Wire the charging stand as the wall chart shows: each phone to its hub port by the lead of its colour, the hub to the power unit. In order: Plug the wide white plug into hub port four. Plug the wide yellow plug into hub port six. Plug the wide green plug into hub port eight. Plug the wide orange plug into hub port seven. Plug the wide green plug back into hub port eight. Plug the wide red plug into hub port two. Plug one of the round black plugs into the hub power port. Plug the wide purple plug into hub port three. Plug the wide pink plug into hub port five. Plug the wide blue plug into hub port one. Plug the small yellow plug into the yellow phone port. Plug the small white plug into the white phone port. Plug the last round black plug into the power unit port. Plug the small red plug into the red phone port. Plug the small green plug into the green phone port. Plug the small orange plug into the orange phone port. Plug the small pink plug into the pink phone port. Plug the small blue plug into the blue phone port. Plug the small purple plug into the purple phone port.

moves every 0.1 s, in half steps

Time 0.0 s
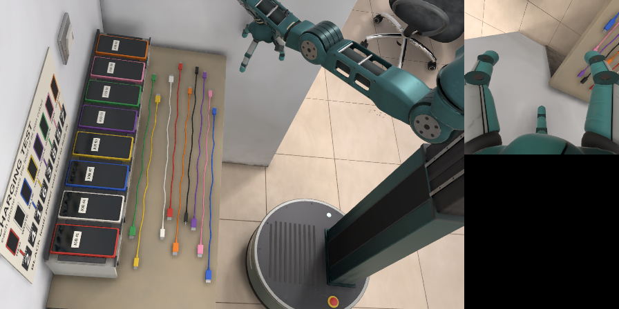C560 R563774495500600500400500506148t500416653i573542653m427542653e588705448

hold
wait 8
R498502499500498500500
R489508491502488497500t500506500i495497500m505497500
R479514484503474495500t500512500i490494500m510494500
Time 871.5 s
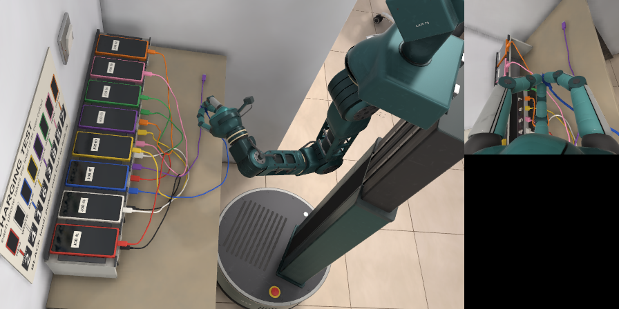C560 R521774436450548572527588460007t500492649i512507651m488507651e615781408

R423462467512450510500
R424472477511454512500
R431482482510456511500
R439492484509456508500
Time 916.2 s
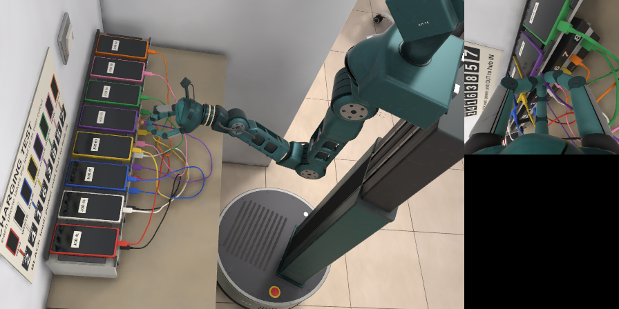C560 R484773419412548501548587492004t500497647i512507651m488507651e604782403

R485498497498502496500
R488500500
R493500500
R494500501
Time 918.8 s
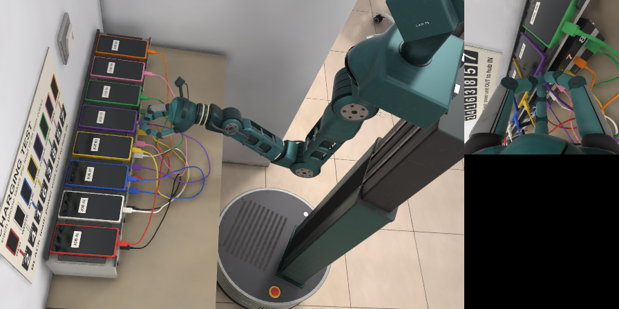C560 R481773419413549501549587491004t500497647i512507651m488507651e600782404

R494500501
hold
hold
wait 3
R496498500
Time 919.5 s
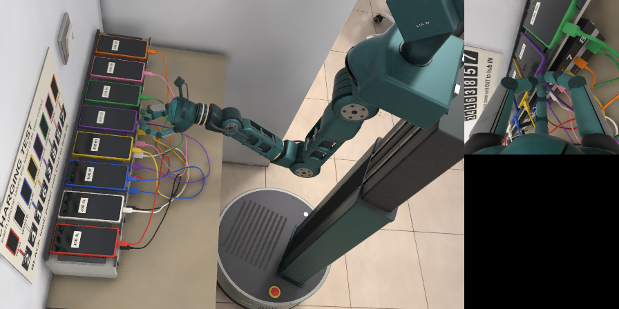C560 R480773419413549501549587491004t500497647i512507651m488507651e600782404

hold
R493500500
hold
R493500500
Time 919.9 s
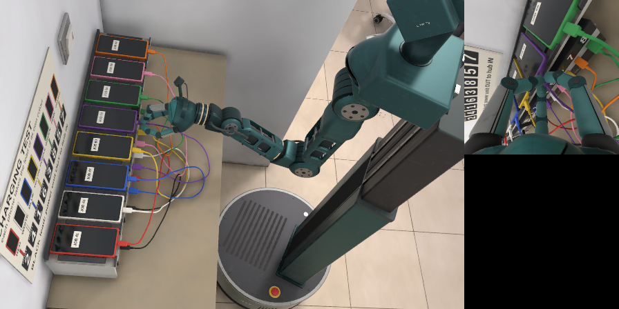C560 R480773419413549501549587491004t500497647i512507651m488507651e600782404

hold
hold
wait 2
R492502502
R491502503
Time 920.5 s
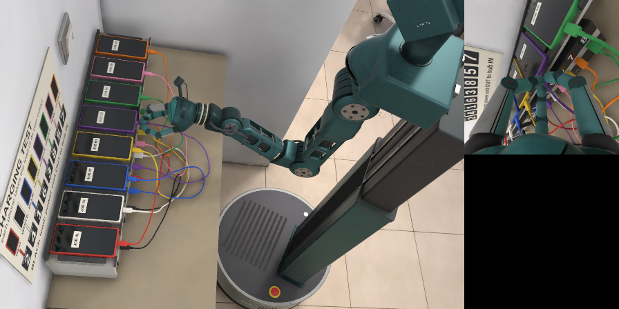C560 R480773419413549501549587491004t500497647i512507651m488507651e599782404

Rt500501500
R491502503
R489502502
R489502502
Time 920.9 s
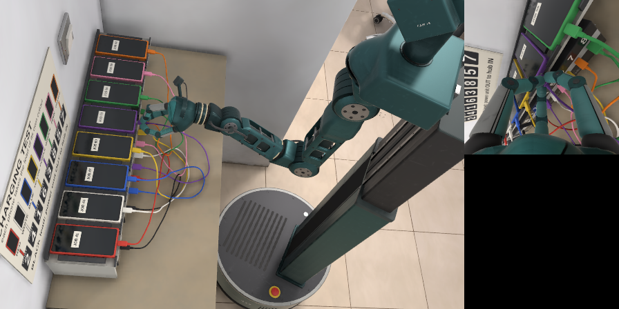C560 R480773420413549501549587491003t500497647i512507651m488507651e599782404

R486502503
hold
hold
Ri486492493
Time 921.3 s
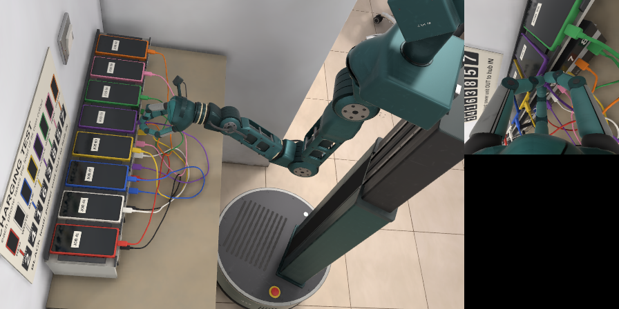C560 R479773420413549501549587491003t500498647i512507651m488507651e598782404

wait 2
R487502501
R486502500
R486502500
R484502502
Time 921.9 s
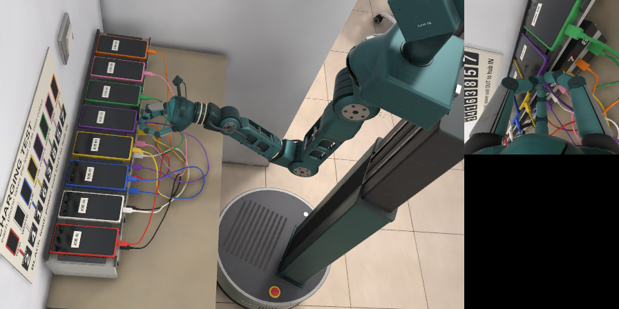C560 R479773420413549501549587491003t500498647i512507651m488507651e598782404

R484504502
R486504500i486492492
hold
hold
